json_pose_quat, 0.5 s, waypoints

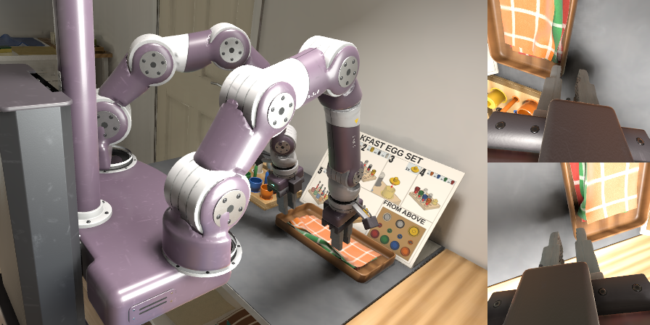R 505 -181 909, 28 1 -96, 96 1 28, 20. L 504 7 910, 28 0 -96, -96 0 -28, 21. Base. Camera -264 -609 1474, 62 66 -42, 76 -64 11
{"right": {"position": [0.505, -0.181, 0.909], "rotation": [0.097, 0.697, 0.703, 0.101], "gripper": 0.020}, "left": {"position": [0.504, 0.007, 0.910], "rotation": [0.101, -0.701, 0.699, -0.101], "gripper": 0.021}, "base": [0.000, 0.000, 0.000]}

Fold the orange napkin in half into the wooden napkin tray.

{"right": {"position": [0.436, -0.203, 0.930], "rotation": [0.053, 0.702, 0.708, 0.057], "gripper": 0.065}, "left": {"position": [0.447, 0.064, 0.932], "rotation": [0.058, -0.706, 0.704, -0.055], "gripper": 0.065}}
